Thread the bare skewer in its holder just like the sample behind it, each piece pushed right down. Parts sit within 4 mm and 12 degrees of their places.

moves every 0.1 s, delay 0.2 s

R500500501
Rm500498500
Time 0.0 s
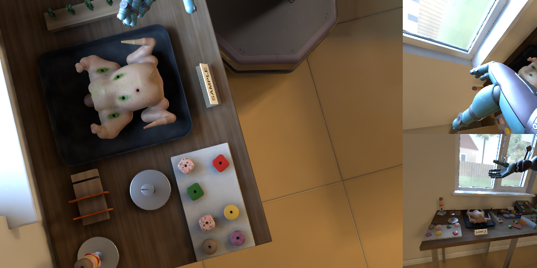C584 R484712320494492401409542502096t515488623i521606624m504606625r487607622l472604602e558658428

Ri498500500m500481499r500489501l500498501
Ri496500500m500456485r500458494l502476507
Ri495500500m502445462r502437467l506446496
Rm502459456r503449447l507439468
Ri498500500m502482469r502476456l505461455
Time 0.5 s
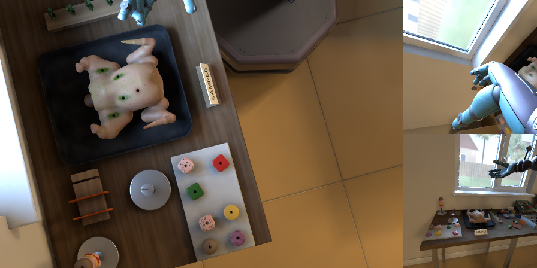C584 R484712320494492401409542502086t515488623i518605624m504573618r487578620l473589608e558658428

Rr501496479l501489465
Rm500499493l500501483
Rt500501500i500499500r500501495
R500505498502498502500t500511501i500489501r500501496l501500497
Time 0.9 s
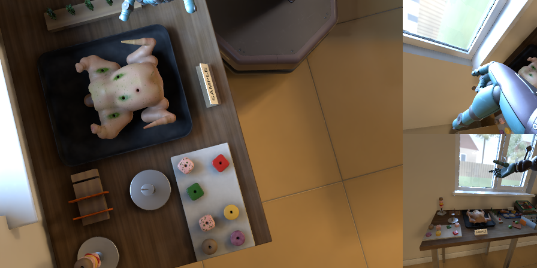C584 R484712320494492401409542502072t515488623i516605624m506544579r490539570l478539564e558658428

R500513494505495505500t500514501i500488501
R501524489509491508500t500515501i500485501
R502532485512487510500t500513500i500486500
R503536482513485512500t500513500i500487500
